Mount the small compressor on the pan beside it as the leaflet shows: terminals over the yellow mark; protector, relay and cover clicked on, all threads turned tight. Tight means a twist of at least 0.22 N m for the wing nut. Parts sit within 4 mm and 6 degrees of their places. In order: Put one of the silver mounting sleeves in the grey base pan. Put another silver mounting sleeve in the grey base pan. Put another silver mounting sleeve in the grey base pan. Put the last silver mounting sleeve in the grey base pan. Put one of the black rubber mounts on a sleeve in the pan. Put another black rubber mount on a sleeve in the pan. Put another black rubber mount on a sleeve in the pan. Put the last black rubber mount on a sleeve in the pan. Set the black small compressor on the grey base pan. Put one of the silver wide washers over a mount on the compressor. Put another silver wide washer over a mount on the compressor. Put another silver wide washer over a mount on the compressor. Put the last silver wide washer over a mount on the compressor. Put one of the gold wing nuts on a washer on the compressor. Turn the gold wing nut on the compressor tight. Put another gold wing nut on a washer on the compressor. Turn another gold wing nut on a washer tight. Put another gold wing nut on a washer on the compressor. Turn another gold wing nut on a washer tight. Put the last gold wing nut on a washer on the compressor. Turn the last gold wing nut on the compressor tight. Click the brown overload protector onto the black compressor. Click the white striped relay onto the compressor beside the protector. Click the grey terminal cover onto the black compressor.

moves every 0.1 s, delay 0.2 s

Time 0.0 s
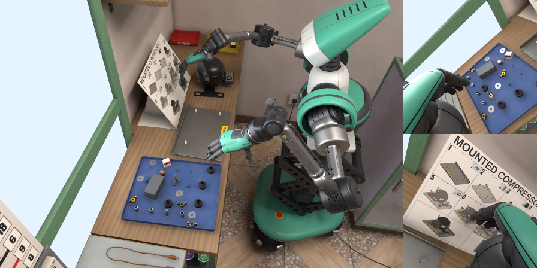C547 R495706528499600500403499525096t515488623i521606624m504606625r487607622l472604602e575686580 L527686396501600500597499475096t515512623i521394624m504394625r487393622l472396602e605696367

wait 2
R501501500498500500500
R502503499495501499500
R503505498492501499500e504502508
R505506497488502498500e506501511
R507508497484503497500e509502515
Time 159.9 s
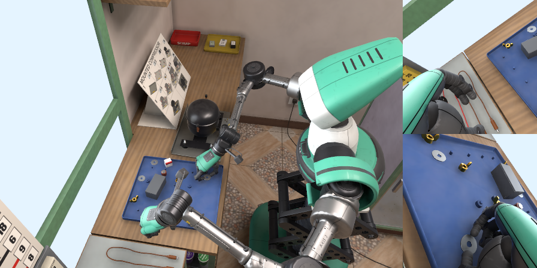C547 R508764431500600500411500454013t517527606i518566607m506544571r490540563l479539557e561700521 L476714353523597508595480477040t515481624i524426625m507426625r490460566l479461560e560687306

R501501500
R501498500m500500497r500501498l500501498
R501492501
R500479506500499500500
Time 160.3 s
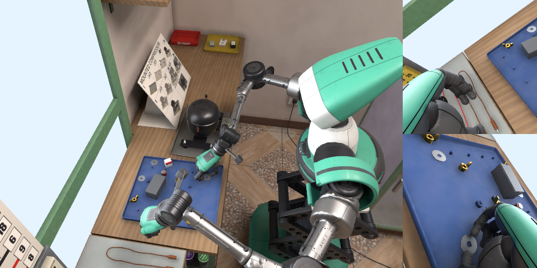C547 R508764431500600500411500454013t517527606i518566607m506544567r490540559l479540554e561700521 L476714353523597508595480477040t515481624i524426625m507426625r490460566l479461560e560687306

R498467511500498500500m500501499r499501499
R496456520500497500500
R495452526500497500500e516474519
R494449530500497500500e520474521
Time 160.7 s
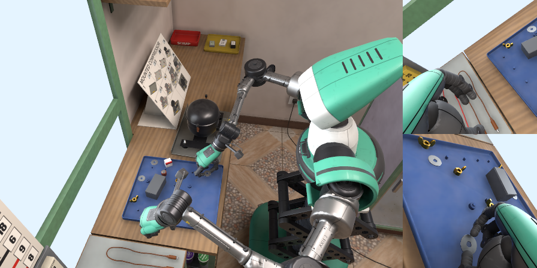C547 R508757433500600500412500453013t518527606i518566607m506544564r490541558l478541553e562696523 L476714353523597508595479477040t515481624i524426625m507426625r490460566l479461560e560687306

R495449531500496500500e521477519
R495449531500496499500
R494451532500496499500
R493454535500496499500
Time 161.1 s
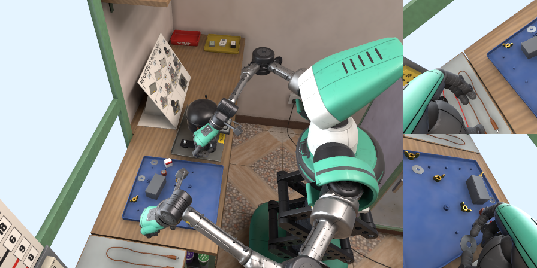C547 R506740442499600500414500450013t518527606i518566607m506545564r490542557l478541552e570687531 L476714353523597508595479477040t515481624i524426625m507426625r490460566l479461560e560687306

R493459540500496500500
R492466547500496500500
R491475552500496500500e522496512
R490485556500496499500
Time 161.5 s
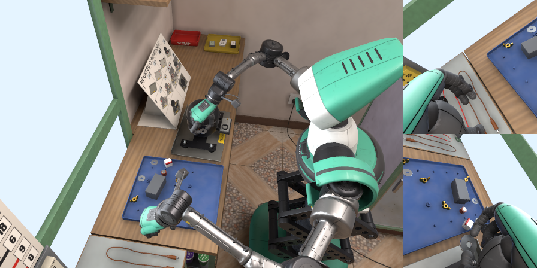C547 R504719458499600500417500444013t518527606i518566607m506545564r490542557l478541552e578682536 L476714353523597508595480477040t515481624i524426625m507426625r490460566l479461560e560688306

R490493557500496500500
R490499558500496500500
R490500558500497500500
R490503558501497500500
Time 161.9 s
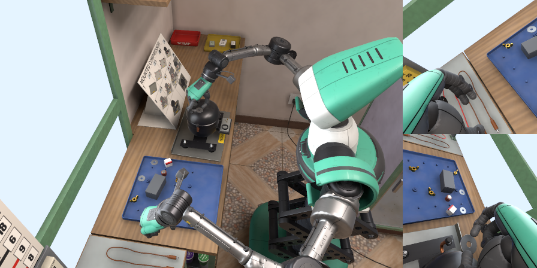C547 R500711479500600500420500440013t518527606i518566607m506545564r490542557l478541552e586682541 L476714353523597508595480477040t515481624i524426625m507426625r490460566l479461560e560687306

R491507557501496500500
R491517554501496500500e505503502
R492527549500496500500
R493539540500496500500
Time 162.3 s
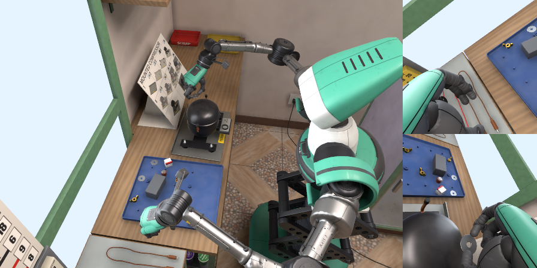C547 R495712503500600500423500436013t518527606i518566607m506545564r490542557l478541552e590685543 L476714353523597508595480477040t515481624i524426625m507426625r490460566l479461560e560687306

R495547532500496500500
R496552524501496500500
R497553519501496500500
R498549514
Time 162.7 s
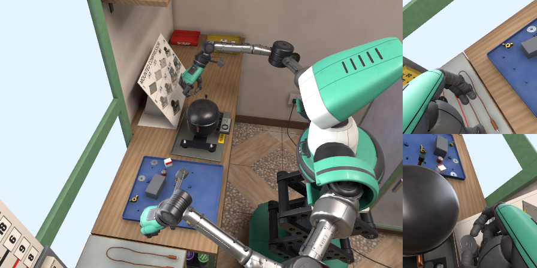C547 R492727520500600499427500431013t518527606i518566607m506545564r490542557l478541552e591688543 L476714353523597508595480477040t515481624i524426625m507426625r490460566l479461560e560687306

R499542511500498501500
R500525506
hold
hold
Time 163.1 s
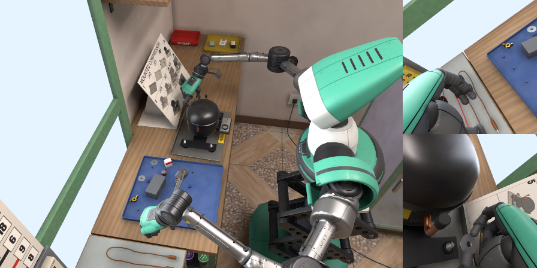C547 R491745526500600500430500429013t518527606i518566607m506545564r490542557l478541552e589694542 L476714353523597508595480477040t515481624i524426625m507426625r490460566l479461560e560687306

hold
hold
hold
R502502497500500499500e500496501
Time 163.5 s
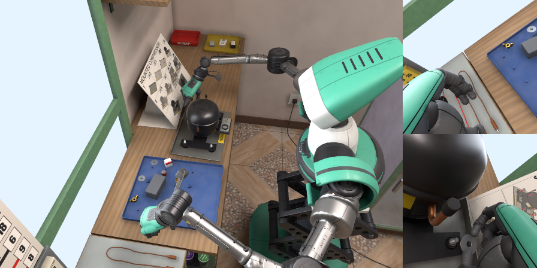C547 R491749526499600500431500428013t518527606i518566607m506545564r490542557l478541552e589695542 L476714353523597508595480477040t515481624i524426625m507426625r490460566l479461560e560687306

R505503494500500498500
R506504492501500498500
R506504493501500498500
R504504495500500498500
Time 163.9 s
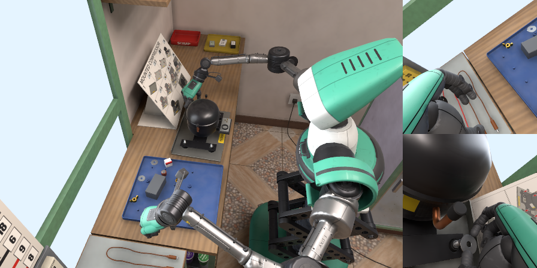C547 R492750525501600500430501428013t518527606i518566607m506545564r490542557l478541552e589694543 L476714353523597508595479477040t515481624i524426625m507426625r490460566l479461560e560688306

R502504498
R500504500
hold
R501502500
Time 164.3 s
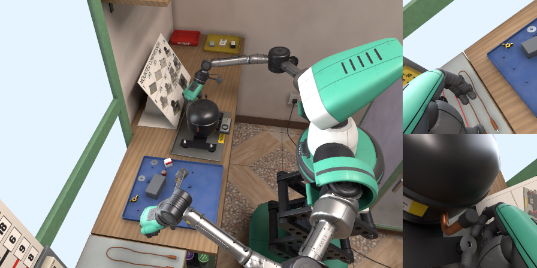C547 R494751523503600501430502428013t518527606i518566607m506545564r490542557l478541552e590694543 L476714353523597508595480477040t515481624i524426625m507426625r490460566l479461560e560688306

hold
R500501501
R498500501
R498500500
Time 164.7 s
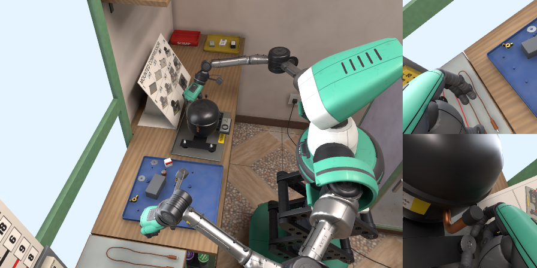C547 R494752523503600500431502428013t518527606i518566607m506545564r490542557l478541552e590695543 L476714353523597508595480477040t515481624i524426625m507426625r490460566l479461560e560688306

R499500499
R500500499
R501500500
R501501501
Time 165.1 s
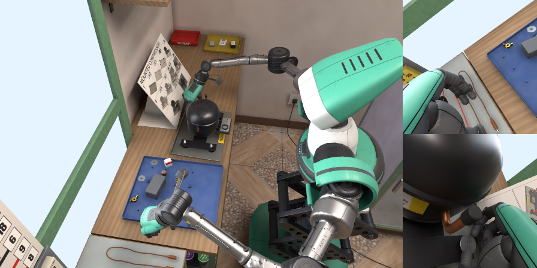C547 R493753523503600500431502428013t518527607i518566607m506545564r490542557l478541552e589695543 L476714353523597508595480477040t515481624i524426625m507426625r490460566l479461560e560688306

R500501500
hold
hold
hold
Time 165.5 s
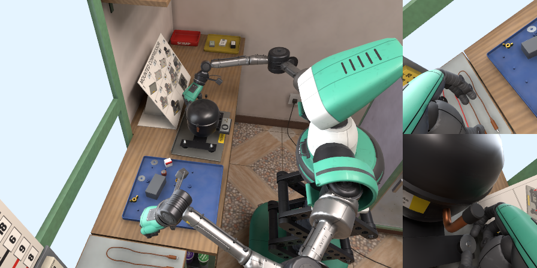C547 R493753523503600500431502428013t518527607i518566607m506545564r490542557l478541552e590695543 L476714353523597508595480477040t515481624i524426625m507426625r490460566l479461560e560688306

R500502500t500502499i500498500
R500504500t500501500i500499500
R500506500t500499500i500501500
R500506500t500498500i500502500
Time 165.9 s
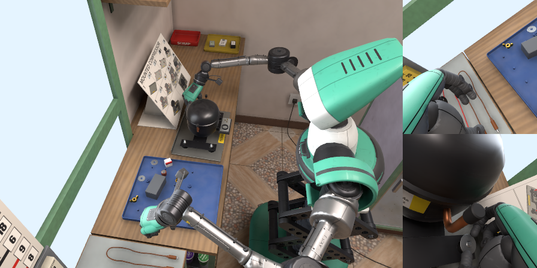C547 R494753523503600500431502428013t518527607i518566607m506545564r490542557l478541552e590695543 L476714353523597508595480477040t515481624i524426625m507426625r490460566l479461560e560688306

Rt500497500i500503499
Rt499493500i499507500m500499504r500499502l500499502
Rt498489502i498512502m500500506r501497503l500499504
Rt498489503i498512504m500500506r500499506l500499503
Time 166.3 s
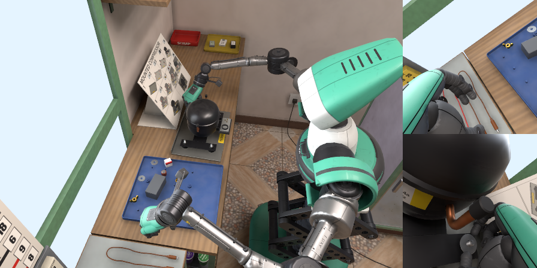C547 R493755523503600500430502428017t518525607i518568607m506545564r490542558l478541552e589696543 L476714353523597508595479477040t515481624i524426625m507426625r490460566l479461560e560688306

Rt498493503m500500506r500500505
Ri499503502l501500502
Rm500499503r500500502
Rr500500502
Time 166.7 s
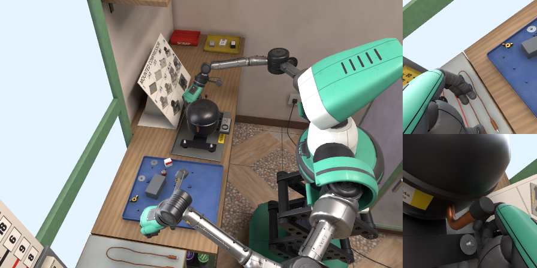C547 R493755523503600500431502428034t516514609i516580611m506544571r490540563l478540556e589696543 L476714353523597508595480477040t515481624i524426625m507426625r490460566l479461560e560688306

Rm500500501l500500502
R500497500
R500484500500501500500
R500468500500503500500
R500453500500506501500
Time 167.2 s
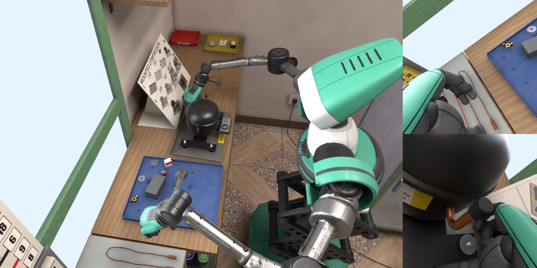C547 R493755523503600500431502428034t515513610i515581611m506544574r490540566l478539559e589696543 L476714353523597508595480477040t515481624i524426625m507426625r490460566l479461560e560688306

R500445499500509500500
R500441497500511500500e505482502
R499442492500512500500e504481501
R500449478500513500500
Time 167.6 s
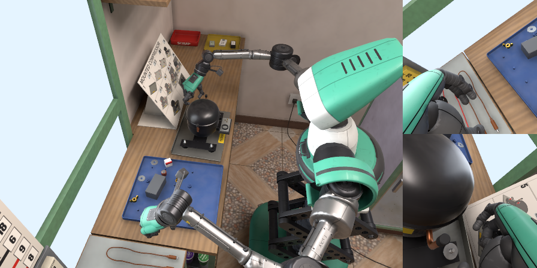C547 R493736523503600500424502435035t515513610i515581611m506544574r490540566l478540559e592692544 L476714353523597508595480477040t515481624i524426625m507426625r490460566l479461560e560688306

R501461464500514500500
R500475451500514500500
R500487445500512500500
R500495441500511500500
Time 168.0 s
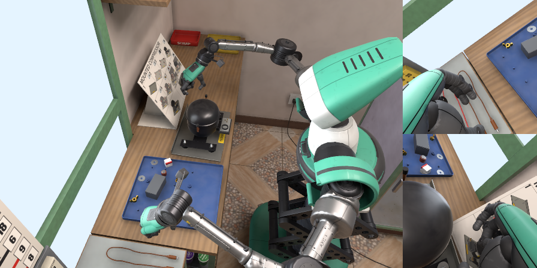C547 R494717513502600500413502450035t515513610i515581611m506544574r490540566l478540559e593685544 L476714353523597508595479477040t515481624i524426625m507426625r490460566l479461560e560687306

R500498441500511500500e482491492
R501500440500511500500
R501500441500511500500
R501500440500511500500
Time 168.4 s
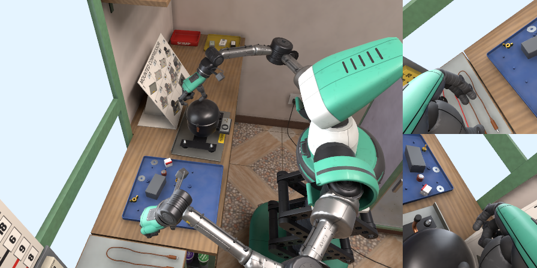C547 R494715490502600500406502465035t515513610i515581611m506544574r490540566l478540559e588683542 L476714353523597508595479477040t515481624i524426625m507426625r490460566l479461560e560687306

R500500441500511500500
R501499441500511501500e466490475
R501499441500511501500e465487470
R501500440500511501500e464487465
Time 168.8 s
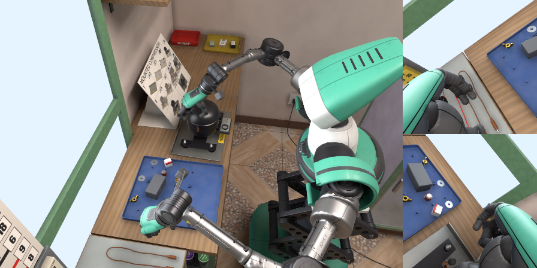C547 R494715469502600500403502477035t515513610i515581611m506544574r490540566l478540559e576680535 L476714353523597508595480477040t515481624i524426625m507426625r490460566l479461560e560687306

R501502441500511500500e464489460
R500505441500511500500e466493457
R500509442500512500500e468494452
R501517444500512500500e471499450
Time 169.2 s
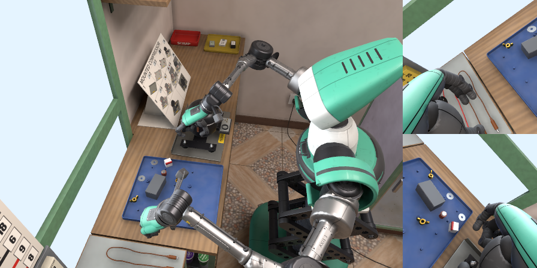C547 R495716443501600500400501495035t515513610i515581611m506544574r490540566l478540559e562675522 L476714353523597508595480477040t515481624i524426625m507426625r490460566l479461560e560688306

R501524447500512501500e475503449
R501531451500511501500e479509450
R501535454500511501500e483513451
R502538456500511500500e486517449
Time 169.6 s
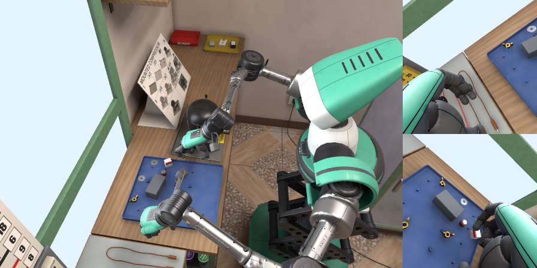C547 R495724420501600500401501511035t515513610i515581611m506544574r490540566l478540559e550674501 L476714353523597508595480477040t515481624i524426625m507426625r490460566l479461560e560688306

R501539456500511500500e490521448
R501539456500510501500e493533447
R501539457500510501500e499545450
R501536462500509501500e504547453
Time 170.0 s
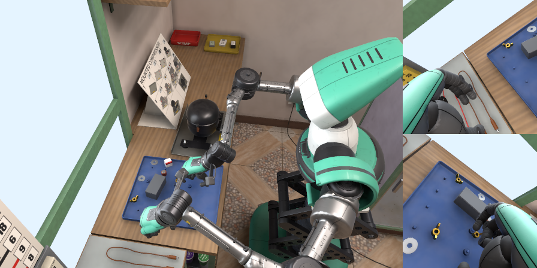C547 R495739403501600500404501526035t515513610i515581611m506544574r490540566l478540559e545681481 L476714353523597508595480477040t515481624i524426625m507426625r490460566l479461560e560687306

R501529469500508501500e507534458
R501518482500505501500
hold
R500500500
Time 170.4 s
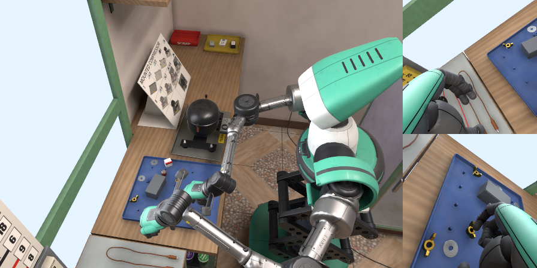C547 R495751389501600500407501537035t515513610i515581611m506544574r490540566l478540559e546697462 L476714353523597508595480477040t515481624i524426625m507426625r490460566l479461560e560687306

hold
hold
R499507500t501505496i501495496
R498515500e502512499
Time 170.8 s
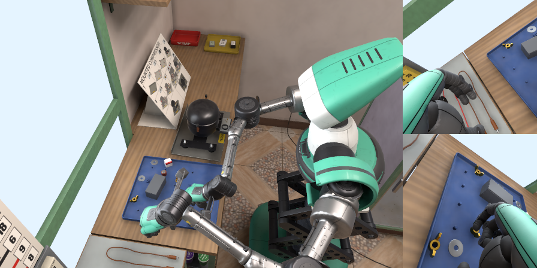C547 R496753387500600500408500538035t515513610i515581611m506544574r490540566l478540559e546698459 L476714353523597508595480477040t515481624i524426625m507426625r490460566l479461560e560687306

R499521501t501504497e504519498
R500521501t500502499i500498499e504518498
R500518500t500504499i500496499m500500498r500500498l501500499e504514498
R501515500500500500500t500501500i500499500m500499500r500500501l501500501e503512498
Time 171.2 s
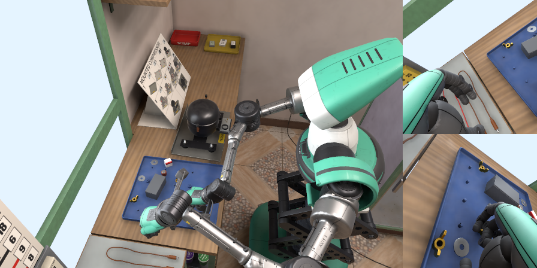C547 R495759387500600500408500538027t516518606i516576607m506544574r490540566l478540559e547702459 L476714353523597508595479477040t515481624i524426625m507426625r490460566l479461560e560688306

R500508500m500500501r500500501e502508499
R500503500m500500501r500500501
Rt501499500
Ri500502502
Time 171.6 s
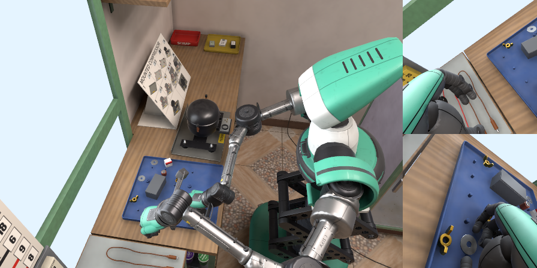C547 R495764387500600500408500538024t516520606i517573606m506543574r490540566l479539560e548707458 L476714353523597508595480477040t515481624i524426625m507426625r490460566l479461560e560687306

hold
Rt501504501i500496502
Ri500496501
hold
R501502500t500502500i500495501
Rt500503500
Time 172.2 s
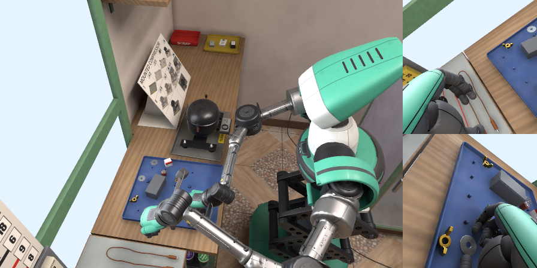C547 R495763387499600500408500539021t517522607i517572607m506544574r490540566l479539560e548707458 L476714353523597508595480477040t515481624i524426625m507426625r490460566l479461560e560687306

hold
R502502499t500503500i500495501
hold
Rt501503499i501495500
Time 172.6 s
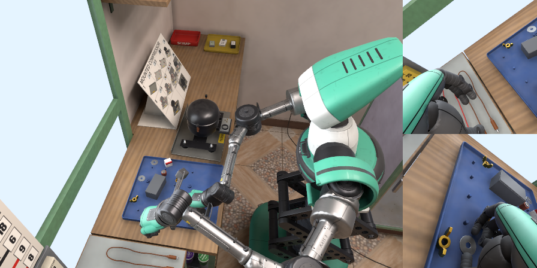C547 R494763388499600500408500539017t517525607i517569607m506544574r490540566l479539560e548707458 L476714353523597508595479477040t515481624i524426625m507426625r490460566l479461560e560687306

Rt501503500i501495500
Ri501495500
R502501499t500498500i500499500
R502499499t500501499i500497499m500500498r500500498l500500498
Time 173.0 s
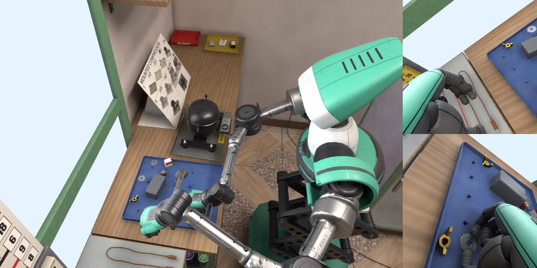C547 R495763388500600500408500539013t517527607i518566607m506544574r490540566l479539560e548707458 L476714353523597508595480477040t515481624i524426625m507426625r490460566l479461560e560687306

R502494500t500502498m500500497r500500497
R504482506t500503499i500496499m500500497l500500497
R507471514500501500500t500504499m500500497r500500497
R512464524500502500500i501495499m500500497r500500497l500500498
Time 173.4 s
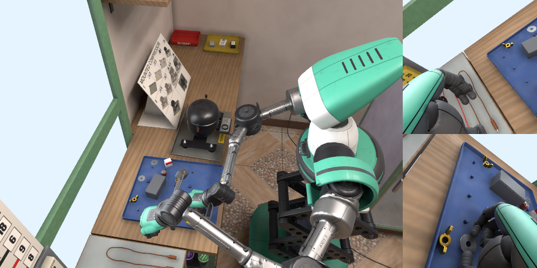C547 R495763387500600500408500538013t517527606i517565607m506544572r490540565l479540558e548707458 L476714353523597508595479477040t515481624i524426625m507426625r490460566l479461560e560687306

R516462532500502500500i501495498m500500497r500500497l500500498e492479536
R519461536500502499500m500500497r500500497l501501498e493472540
R520461537500503499500e496472539
R520462537501503499500t500504498m500500497r500501498l500501498e499468538
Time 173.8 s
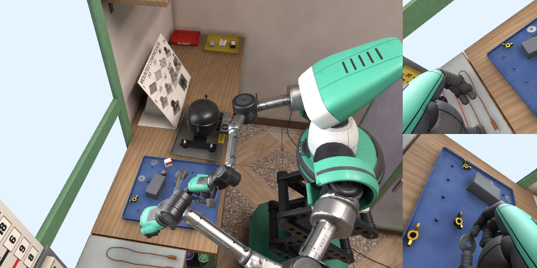C547 R499750396500600499408500540013t517527607i518565608m506544569r490540561l479540556e545702469 L476714353523597508595480477040t515481624i524426625m507426625r490460566l479461560e560687306

R519462538501503499500e502458537
R519462539501503499500e507448538
R520464540m500501499r500501499l500500499e513446539
R520468543500503499500e519450540
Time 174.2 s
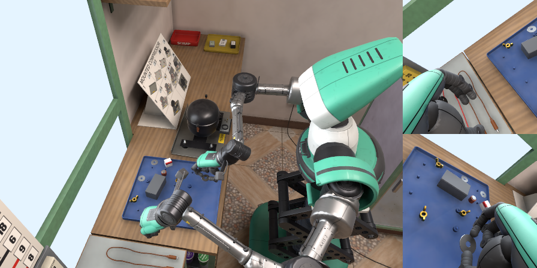C547 R508733412499600499410500544013t517527607i518565608m506544565r490541559l478541553e545688484 L476714353523597508595479477040t515481624i524426625m507426625r490460566l479461560e560687306

R519474547500503499500e522466542
R517480551501503499500r500501499e524482546
R516487553501503499500
R515493554
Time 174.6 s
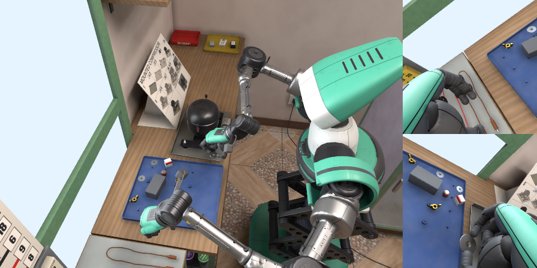C547 R515722427499600499411500547013t517527607i518565608m506545564r490541558l478541553e551670501 L476714353523597509595480477040t515481624i524426625m507426625r490460566l479461560e560687306

R514497555500503499500
R514498556
R514499556501503499500e542507543
R513500556501503500500e547507540
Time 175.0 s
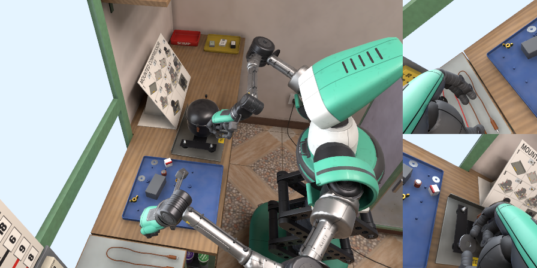C547 R521719452500600499413500550013t517527607i518565608m506545564r490542557l478541552e562670520 L476714353523597508595479477040t515481624i524426625m507426625r490460566l479461560e560687306

R513500555501503500500
R513500555
R513499555500502500500
R513501555500503500500
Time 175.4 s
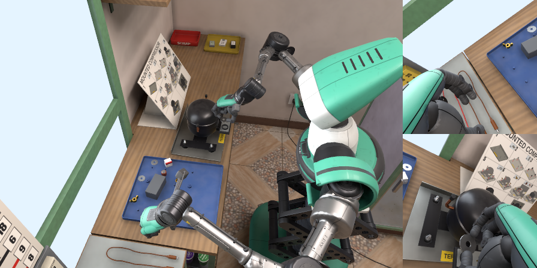C547 R526719474500600500415500553013t517527607i518565608m506545564r490542557l478541552e581674537 L476714353523597508595479477040t515481624i524426625m507426625r490460566l479461560e560687306

R513503554500503500500
R510510553501503499500
R505518551501503500500
R499529546501503500500
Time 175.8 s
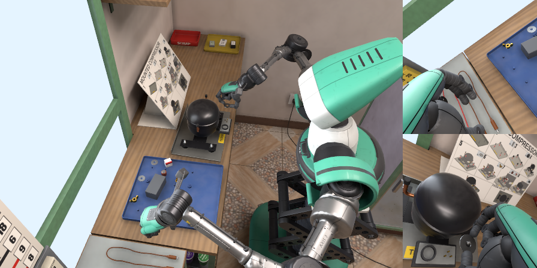C547 R531719493499600499417500555013t517527607i518565608m506545564r490542557l478541552e605682547 L476714353523597508595480477040t515481624i524426625m507426625r490460566l479461560e560687306

R494537539500503500500
R490543533500503500500
R488545527500503500500
R489543521
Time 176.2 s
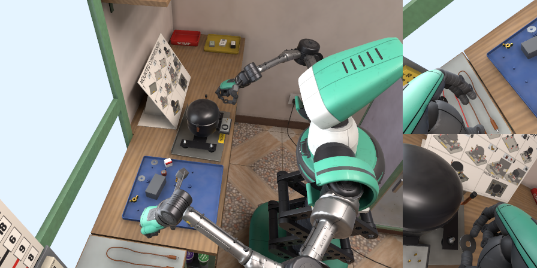C547 R531730512500600499419500558013t517527607i518565608m506545564r490542557l478541552e620688548 L476714353523597508595480477040t515481624i524426625m507426625r490460566l479461560e560687306

R492537514501502501500
R495522507
hold
hold
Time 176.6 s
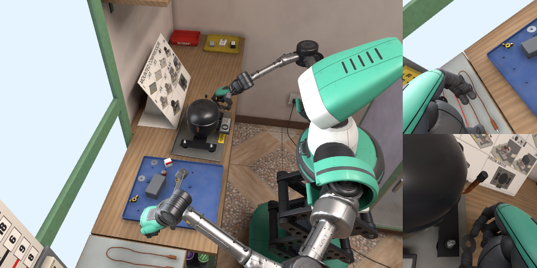C547 R526748521500600500421500561013t517527607i518565608m506545564r490542557l478541552e621690548 L476714353523597508595480477040t515481624i524426625m507426625r490460566l479461560e560687306

R500500499
hold
R499501498499500500500
R498502494498500501500
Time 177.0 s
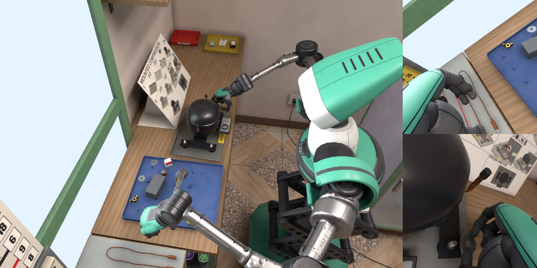C547 R526749522500600500421500561013t517527607i518565608m506545564r490542557l478541552e621690548 L476714353523597508595480477040t515481624i524426625m507426625r490460566l479461560e560687306

R497503492497500502500
R496504491497500502500
R497504493497500501500
R498504496
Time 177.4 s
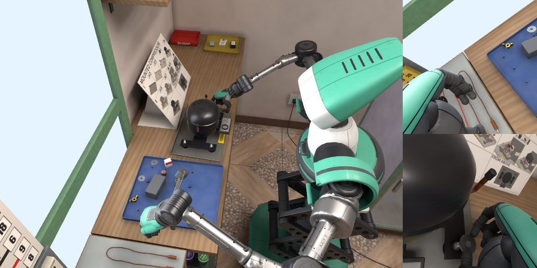C547 R525750520498600498421500561013t517527607i518565608m506545564r490542557l478541552e620690548 L476714353523597508595480477040t515481624i524426625m507426625r490460566l479461560e560687306

R500503499
R501502500
R501502500
hold
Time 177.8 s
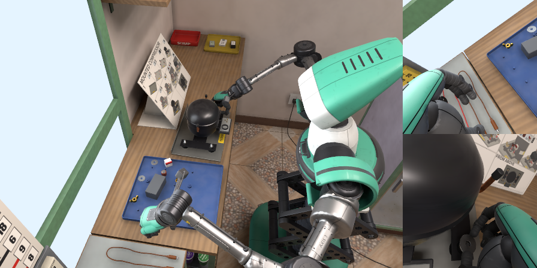C547 R524751518498600495421501561013t517527607i518565608m506545564r490542557l478541552e619690548 L476714353523597508595479477040t515481624i524426625m507426625r490460566l479461560e560687306

R500501500
R501500501
R500500502
R499500501
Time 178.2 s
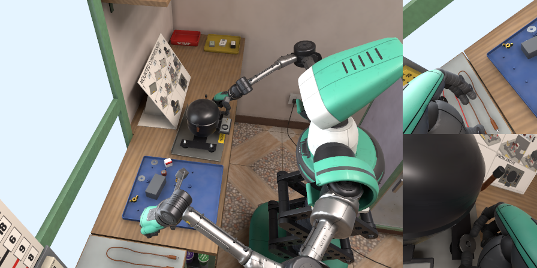C547 R524752518498600495421501561013t517527607i518565608m506545564r490542557l478541552e619690548 L476714353523597508595480477040t515481624i524426625m507426625r490460566l479461560e560687306

hold
R500500499
R501500499
R501501500
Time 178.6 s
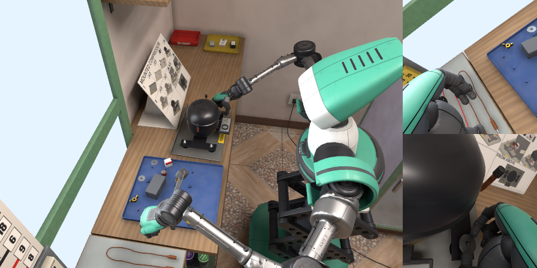C547 R524752518498600495421501561013t517527607i518565608m506545564r490542557l478541552e619690548 L476714353523597508595480477040t515481624i524426625m507426625r490460566l479461560e560687306

hold
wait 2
Lt500501500i500498500
Lt500508501i498491502m499508497
Lt500519501i496480501m498522480
